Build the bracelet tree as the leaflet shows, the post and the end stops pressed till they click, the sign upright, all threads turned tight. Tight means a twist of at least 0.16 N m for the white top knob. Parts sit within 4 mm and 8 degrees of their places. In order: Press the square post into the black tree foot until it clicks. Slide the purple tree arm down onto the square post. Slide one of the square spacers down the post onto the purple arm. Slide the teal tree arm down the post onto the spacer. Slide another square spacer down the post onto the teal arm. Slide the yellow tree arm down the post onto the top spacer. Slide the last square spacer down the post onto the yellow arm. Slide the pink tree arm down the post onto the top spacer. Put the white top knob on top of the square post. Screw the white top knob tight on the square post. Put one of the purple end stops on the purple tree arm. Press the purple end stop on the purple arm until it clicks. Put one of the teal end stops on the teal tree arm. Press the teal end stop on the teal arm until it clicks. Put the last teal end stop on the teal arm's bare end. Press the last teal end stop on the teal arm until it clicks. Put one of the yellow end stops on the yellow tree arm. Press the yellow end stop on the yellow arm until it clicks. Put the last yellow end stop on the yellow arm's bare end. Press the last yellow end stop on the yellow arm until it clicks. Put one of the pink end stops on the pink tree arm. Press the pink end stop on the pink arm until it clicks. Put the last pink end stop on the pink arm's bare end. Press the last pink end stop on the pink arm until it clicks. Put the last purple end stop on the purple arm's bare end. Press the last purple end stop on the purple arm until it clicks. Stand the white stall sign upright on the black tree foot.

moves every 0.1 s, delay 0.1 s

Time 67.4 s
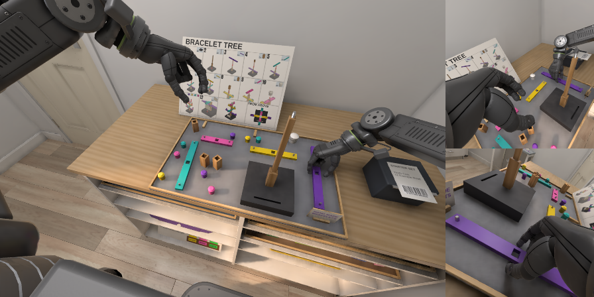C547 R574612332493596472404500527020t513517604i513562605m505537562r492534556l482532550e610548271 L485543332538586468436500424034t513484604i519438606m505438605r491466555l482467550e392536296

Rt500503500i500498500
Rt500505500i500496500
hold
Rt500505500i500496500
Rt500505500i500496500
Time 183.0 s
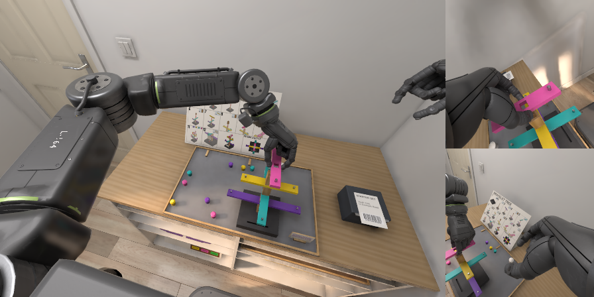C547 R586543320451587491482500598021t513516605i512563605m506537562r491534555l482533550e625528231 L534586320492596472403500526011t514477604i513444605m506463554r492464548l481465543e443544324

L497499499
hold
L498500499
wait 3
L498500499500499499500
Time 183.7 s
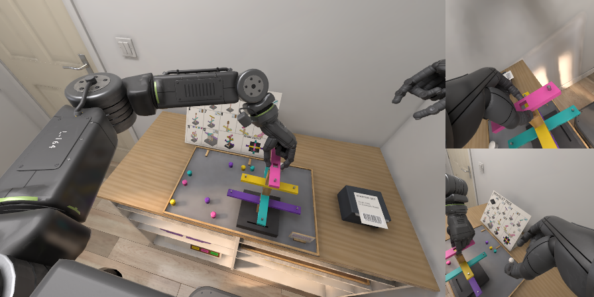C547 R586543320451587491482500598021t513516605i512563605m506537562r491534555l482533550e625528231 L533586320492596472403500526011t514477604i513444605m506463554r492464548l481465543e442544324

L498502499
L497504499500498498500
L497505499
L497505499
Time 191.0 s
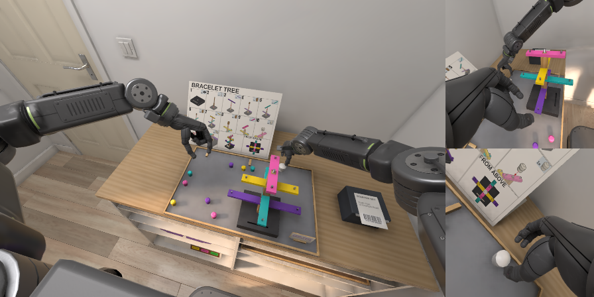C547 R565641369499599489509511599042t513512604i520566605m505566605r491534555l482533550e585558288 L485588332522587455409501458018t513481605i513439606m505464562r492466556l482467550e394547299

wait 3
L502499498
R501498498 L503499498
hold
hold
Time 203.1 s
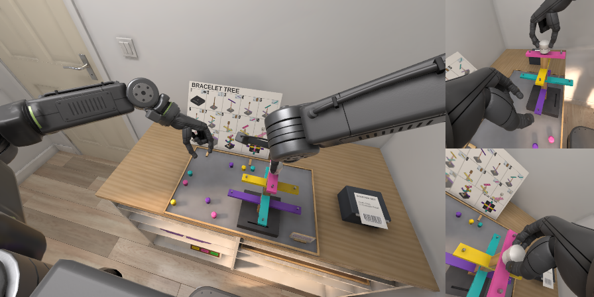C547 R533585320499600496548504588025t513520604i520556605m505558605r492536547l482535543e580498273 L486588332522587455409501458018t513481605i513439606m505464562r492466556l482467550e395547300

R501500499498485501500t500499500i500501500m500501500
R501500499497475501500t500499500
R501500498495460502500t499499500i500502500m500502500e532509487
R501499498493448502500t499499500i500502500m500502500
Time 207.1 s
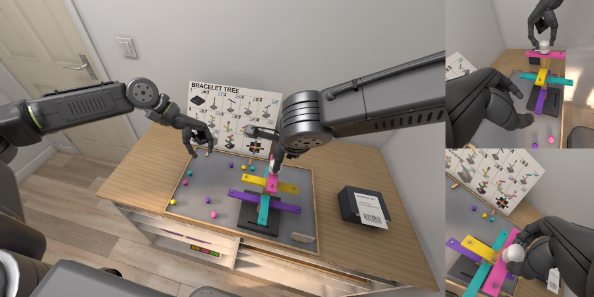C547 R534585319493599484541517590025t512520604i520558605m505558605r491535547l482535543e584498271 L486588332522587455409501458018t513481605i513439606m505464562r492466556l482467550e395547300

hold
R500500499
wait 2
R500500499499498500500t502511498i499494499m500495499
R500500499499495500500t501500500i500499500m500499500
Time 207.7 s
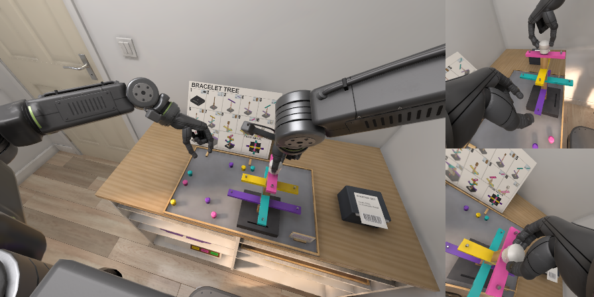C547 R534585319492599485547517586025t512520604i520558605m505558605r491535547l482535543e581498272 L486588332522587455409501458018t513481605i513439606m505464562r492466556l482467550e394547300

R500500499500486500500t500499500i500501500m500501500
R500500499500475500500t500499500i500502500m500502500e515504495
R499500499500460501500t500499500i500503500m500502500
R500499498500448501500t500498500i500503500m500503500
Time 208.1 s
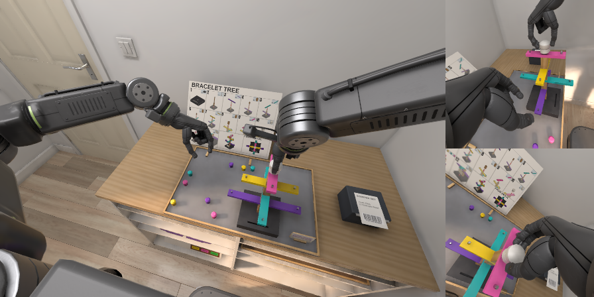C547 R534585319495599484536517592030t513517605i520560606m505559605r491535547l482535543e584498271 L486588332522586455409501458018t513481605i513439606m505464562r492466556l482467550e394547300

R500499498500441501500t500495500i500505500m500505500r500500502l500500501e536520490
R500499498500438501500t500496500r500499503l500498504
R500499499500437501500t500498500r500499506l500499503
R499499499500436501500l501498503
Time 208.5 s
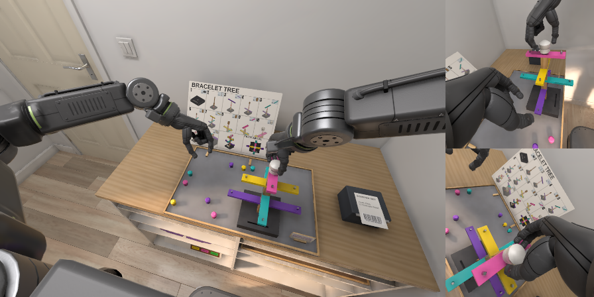C547 R533585319505598482475518595038t513513605i520565606m505564605r491535549l481534544e594504268 L486588332522587455409501458018t513481605i513439606m505464562r492466556l482467550e394547300

R500499499500436501500l501499503
R500499498500436501500r500500502e518543510
R500499497500437501500r500500502
R500499497500437502500l500500501
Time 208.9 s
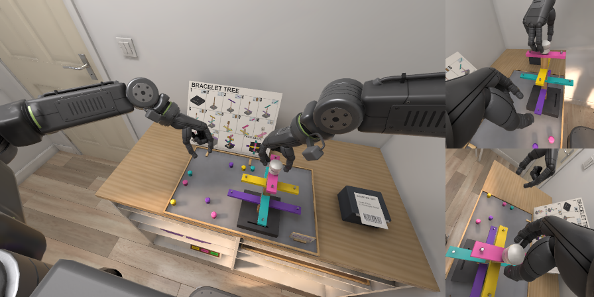C547 R533585319516598490418519554039t513513605i520565606m505565605r491534554l482532548e603516269 L486588332522587455409501458018t513481605i513439606m505464562r492466556l482467550e394547300

R500500497500436502500l500500501e493532521
R500500497499436501500t500503500i500497500m500497500
R500500497500436501500t500505500i500494500m500495500e477508523
R500500497500438501500t500505500m500495500e470493522
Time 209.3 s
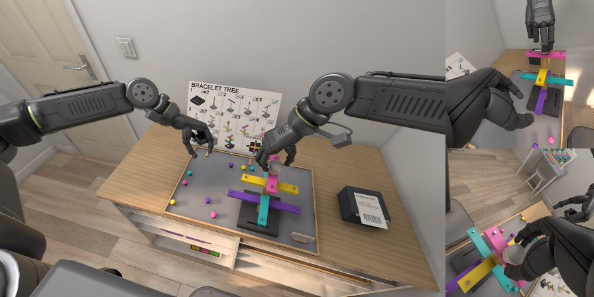C547 R533585319518598502403518486038t513514605i520565606m505564605r491534555l482532550e602527275 L486588332522587455409501458018t513481605i513439606m505464562r492466556l482467550e394547300

R500499497500445501500t500505500i500494500m500495500
R501499498500456500500t500505500i500494500m500495500e475491515
R501499498t500501500i499498500m500499500
R501500499500492499500t500509498i499496499m500497499
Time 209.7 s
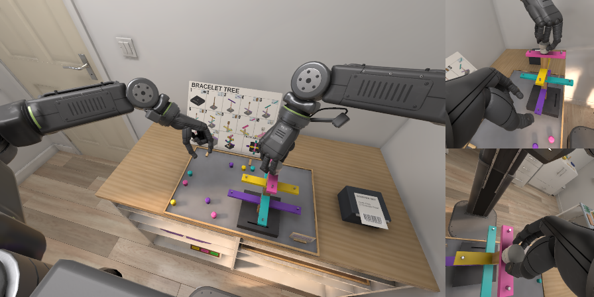C547 R533585319512599512431517430028t513518605i521559606m505559606r491534555l482532550e595526281 L486588332522587455409501458018t513481605i513439606m505464562r492466556l482467550e394547300

R501500499500510499500t501518495i498492497m500493497r500500498l501501498
R501500499500524500500t502523493i499488497m500490496
R501500499501540500500t502522493i499488497r500500498e515491486
R500500500501552500500t502519494r500500498l500500498
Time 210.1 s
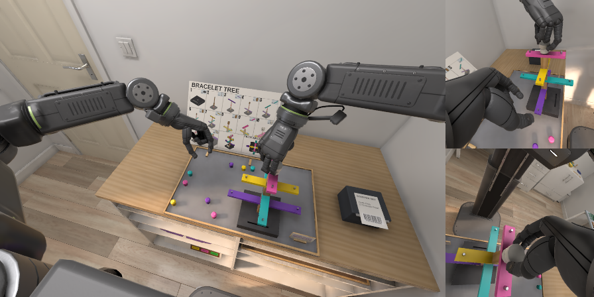C547 R533585319513599511426517435026t512520604i520558605m505558605r492534553l483533548e595524280 L486588332522587455409501458018t513481605i513439606m505464562r492466556l482467550e394547300

R500499500501560500500t503521494i498488497m499490497r500500498e516479478
R501499500500563500500t503523493m499489497r500500498l500500498
R501499500500564500500t504523493r500500498l500500498e505466477
R501500500500564500500r500500498
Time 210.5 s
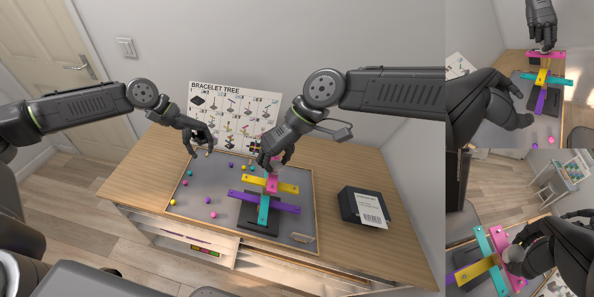C547 R533585319518598502403518485025t512520604i521558605m505558605r492534551l482533546e599519274 L486588332522586455409501458018t513481605i513439606m505464562r492466556l482467550e394547300

R501500500501564500500e491460481
R502500500501563500500r500501498l500501498e489467485
R502500499501563500500e489477490
R502500499501563500500e492489498
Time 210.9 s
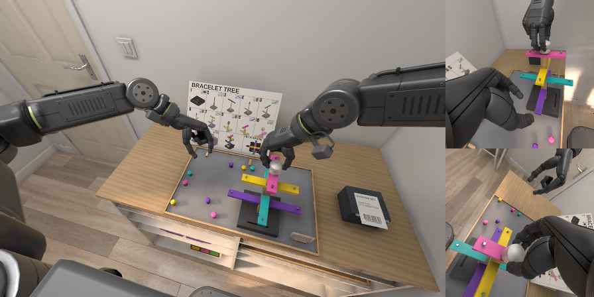C547 R534585319516598489418519554025t512520604i521558605m504557605r492534549l482534544e597507268 L486588332522586455409501458018t513481605i513439606m505464562r492466556l482467550e394548300

R502500499501564500500e489492503
R502500499502564500500i498487496r500501499l500501500
R502500499502564500500
R502500499501563499500e463483512
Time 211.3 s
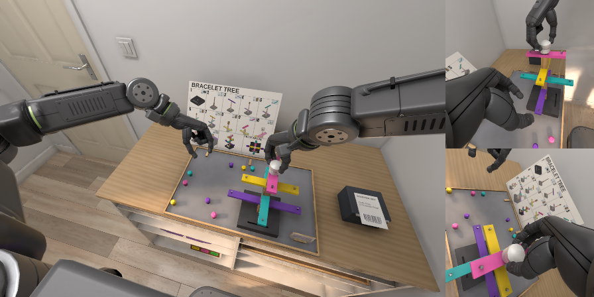C547 R533585319505598482474519595025t512520604i521558605m504557605r492535548l482534543e594503267 L486588332522586455409501458018t513481605i513439606m505464562r492466556l482467550e394547300

R501500499501555499500
R501500499500544499500
R501500498500528499500
hold
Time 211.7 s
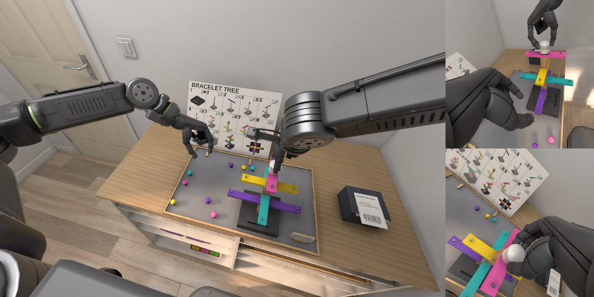C547 R534585319493598484536518592025t512520604i521557605m504557605r492536547l482535543e583498271 L486588332522587455409501458018t513481605i513439606m505464562r492466556l482467550e394547300

hold
hold
Rt505517496i497491498m501494498
hold
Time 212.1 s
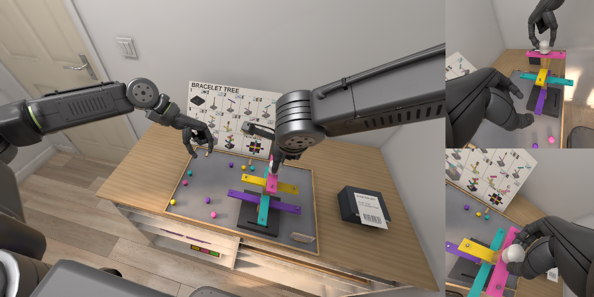C547 R534585319492598484547518586025t512520604i521557605m504557605r492536547l482535543e581497272 L486588332522587455409501458018t513481605i513439606m505464562r492466556l482467550e394547300

Rt502509498i499495499m500497499
R500500499500498500500t499500500i501499500m499500500
R500500499500491500500t499499500i501500500m499501500
R500499499500480500500t499499500i500501500m500501500e512503496
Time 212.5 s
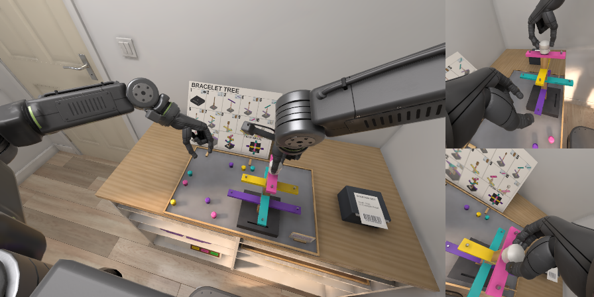C547 R534585319492598484547518587027t512518605i521558606m504558605r492536547l482535543e581497272 L486588332522587455409501458018t513481605i513439606m505464562r492466556l482467550e394547300

R500499499500467500500t499499500i500502500m500502500
R500499499500453501500t500498500i500503500m500502500
R500499498500444501500t500495500i500506500m500507500r500500501l500499502e535517490
R500499498500439501500t501496500i499505500m501505500r500497503
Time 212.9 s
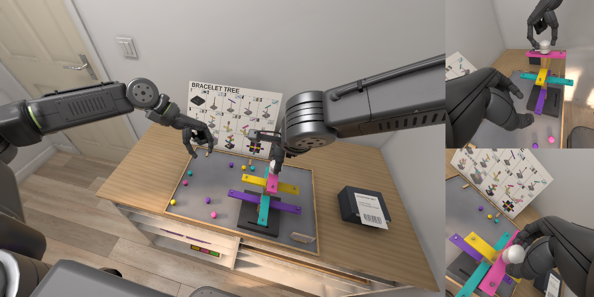C547 R534585319498598482517518597031t512516605i521560606m504560605r492536547l482535543e587499270 L486588332522586455409501458018t513481605i513439606m505464562r492466556l482467550e395547300

R500499498501437501500t501498500r500498505l501498504
R499499498501437501500r500499503l500500503
R500499499501437501500r500500502l500500503
R500499499500437501500r500500502l500500502
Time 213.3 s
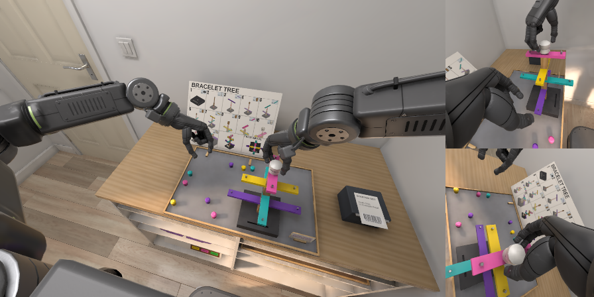C547 R533585319511598485443518580040t513513605i520565606m505565605r492534552l482534547e601510268 L486588332522587455409501458018t513481605i513439606m505464562r492466556l482467550e394547300

R500500498500436501500e515544512
R500500497500436501500r500500502
R500500497500436501500r500500502l500500501
R500499497500436501500e490530522
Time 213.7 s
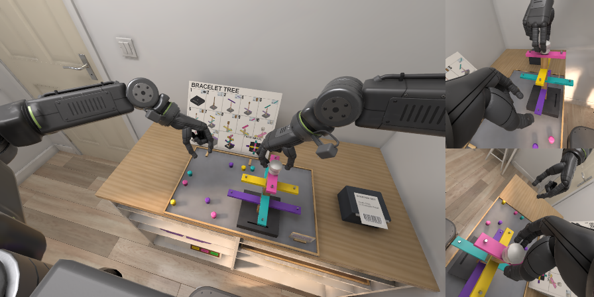C547 R533585319518598495407518531040t513513605i520565606m505565605r492534554l482533549e604521271 L486588332522587455409501458018t513481605i513439606m505464562r492466556l482467550e394547300

R500499497499436501500t500506500i500494500m500495500l501499501
R500500497499436501500e474503523
R500500497500441500500i500494500m500495500e469489521
R500499498500450500500t500505500i500493500m500495500e471484516
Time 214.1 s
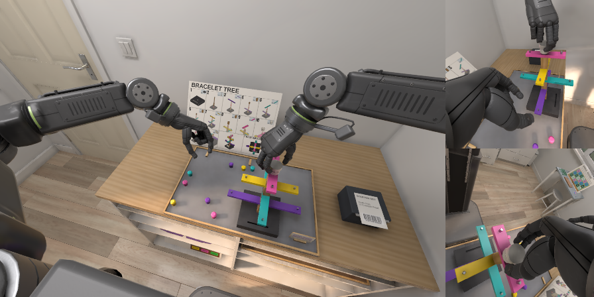C547 R533585319515599508414517452030t513518605i520560606m505561606r492534555l482533550e597528279 L486588332522587455409500458018t513481605i513439606m505464562r492466556l482467550e394547300

R501499498500466500500t500502500i500498500m500494500
R501499498500483500500t500508498i499495498m500497498
R502500499500501500500t501517495i499492497m500494497r500500498l500500498
R501500499500517499500t501524492i498488496m500491496
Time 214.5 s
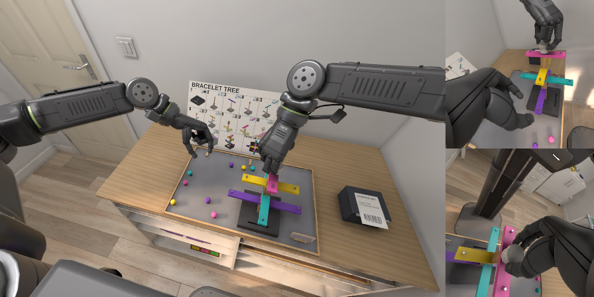C547 R533585319511599513437517424027t513519605i520559605m505558605r492534555l482532550e593525282 L486588332522587455409501458018t513481605i513439606m505464562r492466556l482467550e395547300

R501500499500532499500r500500497l501500498e511493490
R500499499501546499500t502522493i498487497m500490497l501500498
R500499500501556500500t503522493r500500498e518482479
R500500500501562500500r500500498l500500498
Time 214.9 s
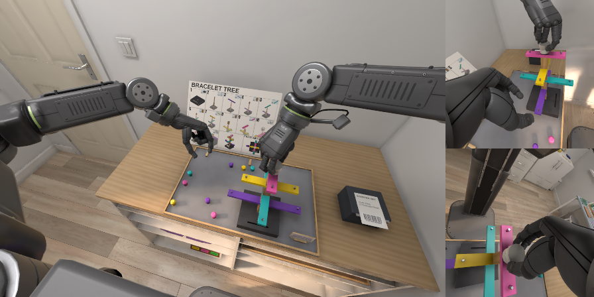C547 R533585319515598509418518445025t512520604i520558605m505559605r492534552l483533547e596524279 L486588332522586455409501458018t513481605i513439606m505464562r492466556l482467550e394547300

R501500501501564501500e510471476
R501500500501564501500r500500498l500500498
R502500501501564501500
R502500500500563501500t504522493r500500498l500501498e490464484
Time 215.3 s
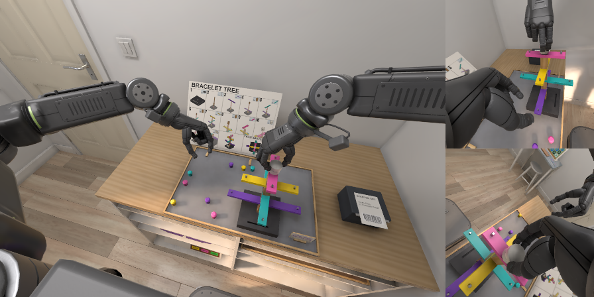C547 R533585319518598498402518512025t512520604i520558605m505558605r492533550l483533545e600515272 L486588332522586455409501458018t513481605i513439606m505464562r492466556l482467550e394547300

R502500500500563500500e489473489
R502500500500563500500e493487496
R502500500501564500500r499501499l500501499e494496502
R502500500501564500500
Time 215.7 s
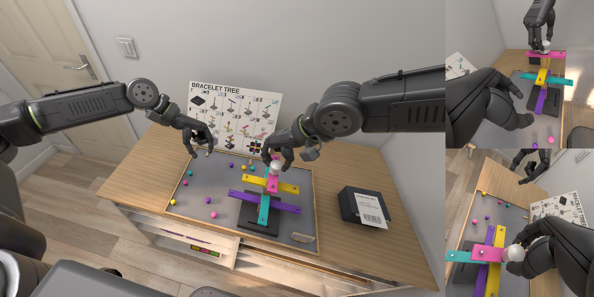C547 R534585319512598486435519574025t512520604i520558605m505558605r492533549l482534544e597505267 L486588332522586455409501458018t513481605i513439606m505464562r492466556l482467550e395548300

R502500499501564500500
R502500499501564500500
R502500499501559499500t503523493r500501499l500501500e465485513
R502500499501550499500
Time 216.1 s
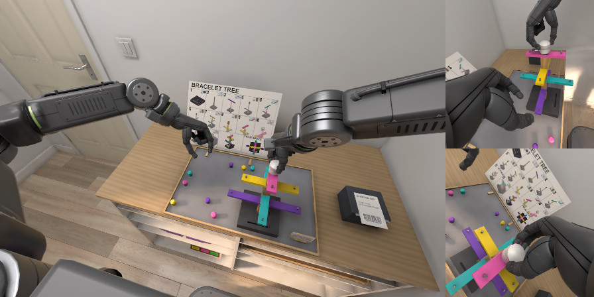C547 R534585319498598482510518598025t513520604i520558605m505558605r491534548l482534543e588501270 L486588332522587455409501458018t513481605i513439606m505464562r492466556l482467550e394547300

R501500499500536499500
R501500499500521499500
hold
hold
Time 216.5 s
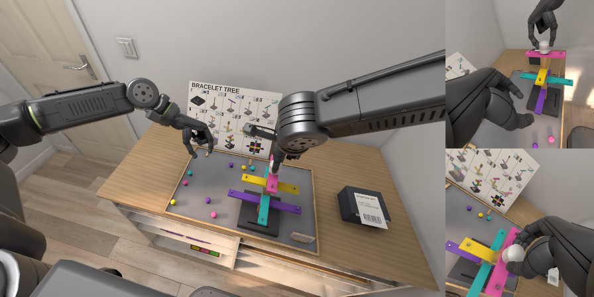C547 R534586319492599485546517587025t512520605i520558605m505558605r491535547l482535543e583499272 L486588332522587455409501458018t513481605i513439606m505464562r492466556l482467550e395547300

hold
hold
R501500499500498500500t502512498i499494499m500495499r500501500
R501500499500494501500t501500500i500499500m500499500r500500499
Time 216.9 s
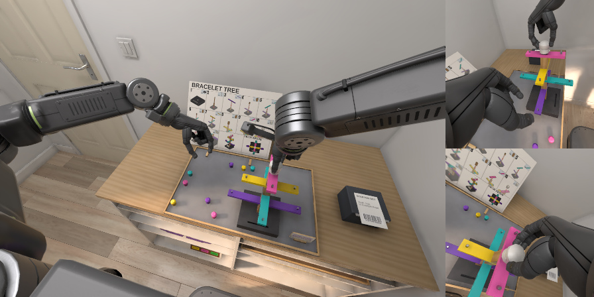C547 R534586320492599485548517586026t512519605i520558605m505558605r491535547l482535543e582499272 L486588332522587455409501458018t513481605i513439606m505464562r492466556l482467550e395548300

R500500499500485501500t500499500i500501500m500501500r500499500
R500500498500475501500t500499500i500502500m500502500r500499500e515505494
R499499498500460500500t500499500i500503500m500503500
R500499498500449500500t500498500i500503500m500503500
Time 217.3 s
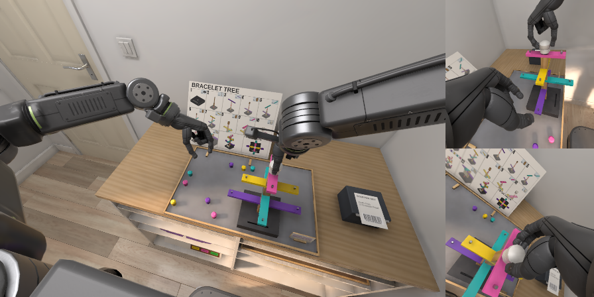C547 R534586319494598484531517594030t513517605i520559606m505560605r492534547l482535543e585499271 L486588332522586455409501458018t513481605i513439606m505464562r492466556l482467550e394547300

R499499498500441500500t500495500i500506500m500506500r500500502l500498502e535519490
R500499498500438501500t500496500i500504500m500504500r500499505l500499502
R500499498500437501500t500498500r500499504l500498505
R500499498500436501500l500500503
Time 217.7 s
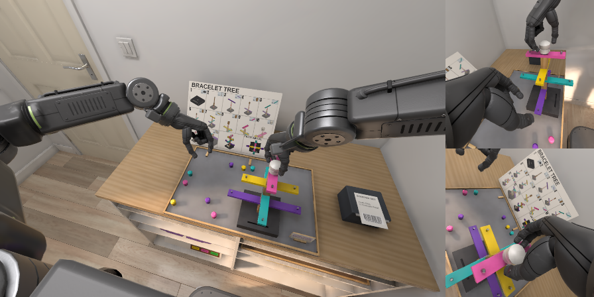C547 R533585319506598483467518592039t512513605i520565606m505565605r492534550l482534545e595504268 L486588332522587455409501458018t513481605i513439606m505464562r492466556l482467550e394547300

R500499498500436501500r500501503l500500502
R500500498500436501500r500501503l501500501e517543510
R500500498500437501500l501500501
R499500497500437502500r500500502l500500501
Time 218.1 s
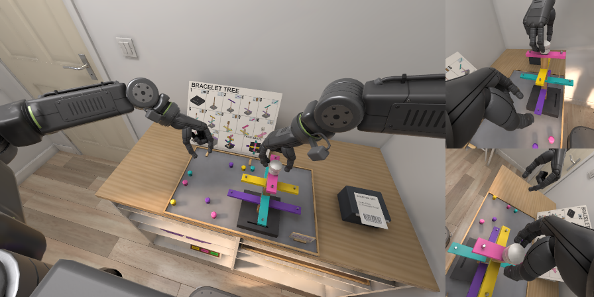C547 R533585319517598491414519547039t512513605i520565606m505565605r492534554l482533548e603517269 L486588332522587455409501458018t513481605i513439606m505464562r492466556l482467550e394547300

R499499497500436502500l500500501e493533521
R500499497500436501500t500504500i500496500m500497500l500499502
R500499497500436501500t500506500i500494500m500495500e478513524
R500500497500438500500i500494500m500495500e471495522
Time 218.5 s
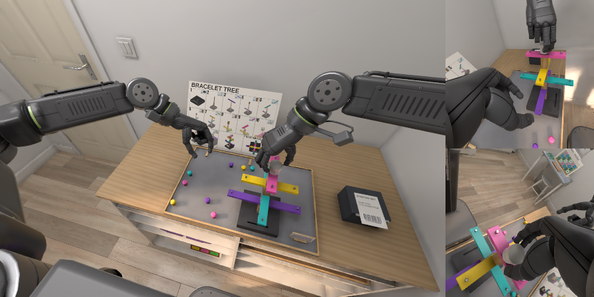C547 R533585319517598505407517469034t513516605i520562606m505562605r492534555l482533550e601530277 L486588332522587455409501458018t513481605i513439606m505464562r492466556l482467550e394547300

R500500497500445500500t500506500i500494500m500495500e470487519
R501499498500456500500t500506500i500498500m500495500e475487514
Rt500505499i499497499m500498499
R501499499500492500500t501513496i499493498m500496498r500500498l501501498
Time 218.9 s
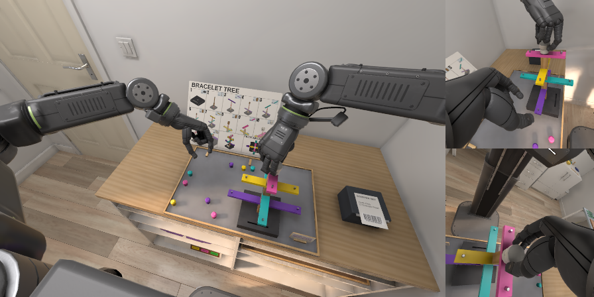C547 R533585319511599513434517427028t513518605i521559606m505559606r492534555l482533550e595526281 L486588332522587455409501458018t513481605i513439606m505464562r492466556l482467550e394547300

R501500499500510500500t501521493i498488497m500492497
R501500499500524500500t501523492i498487496m500490496r500500497e508496493
R500499499500540499500i498486496m499489496l500500498
R500499500501552499500t502522493r500500498e516485482
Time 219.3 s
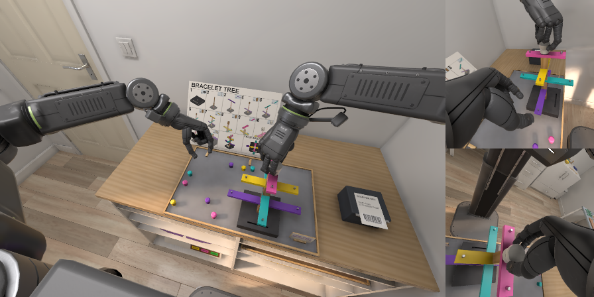C547 R533586319514599510422517440025t512520604i520558605m505558605r492534553l482533548e595525280 L486588332522587455409501458018t513481605i513439606m505464562r492466556l482467550e394547300

R500499500501559500500t503523493r500500498l500500498
R500499500501562500500m500490497r500500498l500500498e514474476
R500499501500563501500
R501499501500564500500r500500498l500501498e496459478
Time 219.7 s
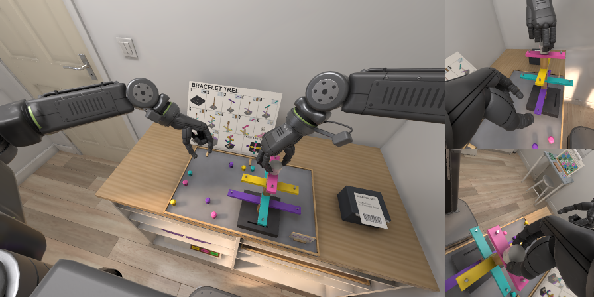C547 R533586319518598501402518494025t512520604i520557605m505558605r492534551l482533546e600520274 L486588332522587455409501458018t513481605i513439606m505464562r492466556l482467550e394547300

R502500501501564500500e491461481
R502500500501563500500e489467485
R502500500501563500500r500501498l500501498e491479492
R502500500500563501500e495492499
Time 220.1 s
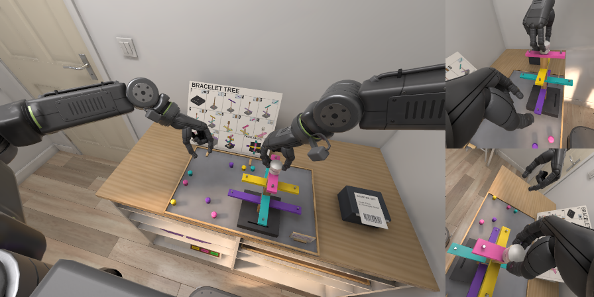C547 R534586319513598488429518568025t512520604i520557605m505558605r492534549l482535544e598506267 L486588332522586455409501458018t513481605i513439606m505464562r492466556l482467550e395547300

R502499500500564501500e491495505
R502499499501564500500
R502499499501564500500t504523493r499501500
R502500499501563499500e466483512
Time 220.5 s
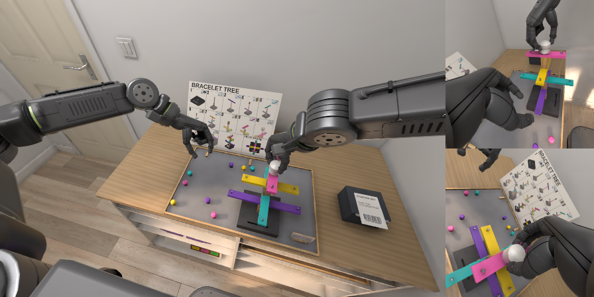C547 R533586319503598482483518597025t512520604i520558605m505558605r492535547l482535542e595504268 L486588332522586455409501458018t513481605i513439606m505464562r492466556l482467550e394548300

R502500499501555500500
R502499498500544499500
R502499498500528500500
hold
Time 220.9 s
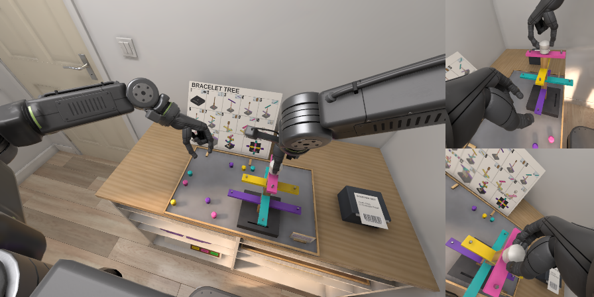C547 R534586319493598484541517590025t512520604i520557605m505558605r491536547l482535542e585500271 L486588332522587455409501458018t513481605i513439606m505464562r492466556l482467550e395547300

R501500499500505500500
hold
hold
hold
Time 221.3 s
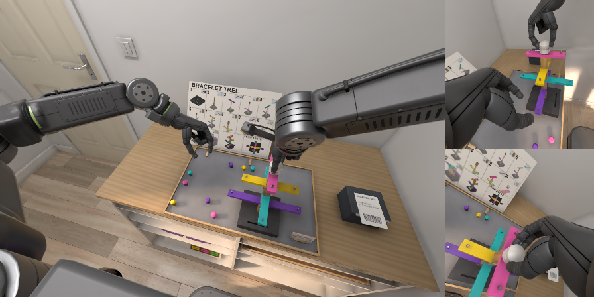C547 R534586319492599485548517586025t512520604i520557605m505558605r491536547l482535542e583499272 L486588332522587455409501458018t513481605i513439606m505464562r492466556l482467550e394547300

R501499498
Rt502518495i499490498m500493498
R501499498500498500500t501506499i500497499m500498499
R501500499500495500500t500499500i500501500m500501500
R500500499500485500500t500499500m500501500e507502497
R500499499500475500500t500499500i499502500m500502500
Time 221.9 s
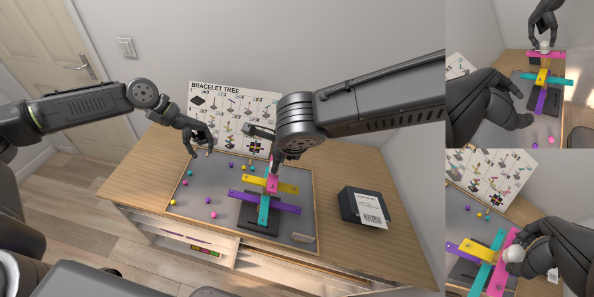C547 R534586319493599484542517589029t513518605i521559605m505559605r491536547l482535542e584499272 L486588332522587455409501458018t513481605i513439606m505464562r492466556l482467550e394547300

R500499498500460500500t500498500i500502500m500502500
R500499498500448501500t500494500i500505500m500506500r500500501l500499501e532514490
R500499498500441501500t500495500i500505500r500499504
R500499498500438501500t500497500m500503500r500499503l500499503
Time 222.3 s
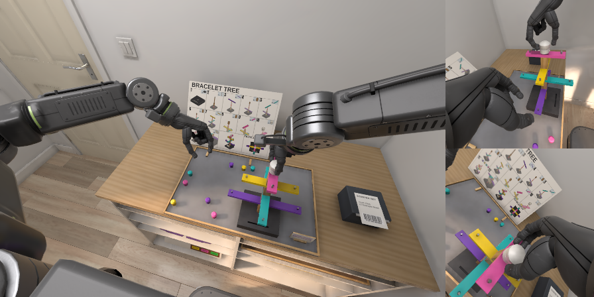C547 R533585319500598482501518598036t513514605i520563605m505563605r491535548l481535543e590501270 L486588332522587455409501458018t513481605i513439606m505464562r492466556l482467550e394548300

R500499498500437500500r500499506l501498504
R499499498500436501500t500501500l501499505
R499499499500436501500
R500500499500437501500
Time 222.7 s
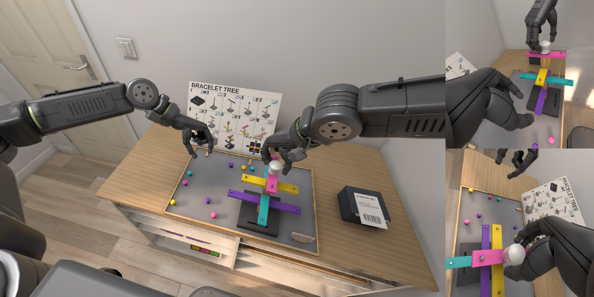C547 R533585319512598486436519574040t513513605i520565605m505565605r491534554l482533548e600510268 L486588332522587455409501458018t513481605i513439606m505464562r492466556l482467550e394548300

R500500498500437501500r500500501l500500502e509542514
R500500497500436502500
R499499497500436502500e492530520
R500500497500436501500t500503500i500497500m500498500
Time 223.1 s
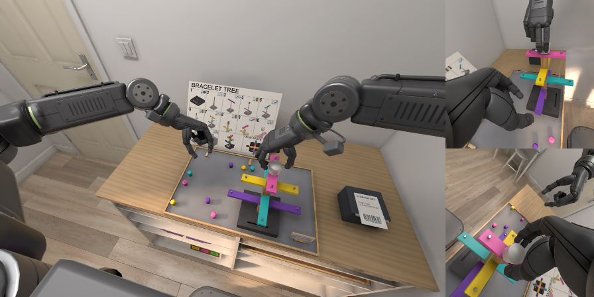C547 R533585319518598497403518513039t513513605i520565605m505565605r491534555l482533550e604524272 L486588332522587455409501458018t513481605i513439606m505464562r492466556l482467550e394547300

R500500497500436501500t500506500i500495500m500496501e477509523
R500500497500437501500i500495500m500496501e470493522
R500499497500445500500t500505500i500495500m500495500e470487519
R501499498500457500500t500505500i500494500m500494500
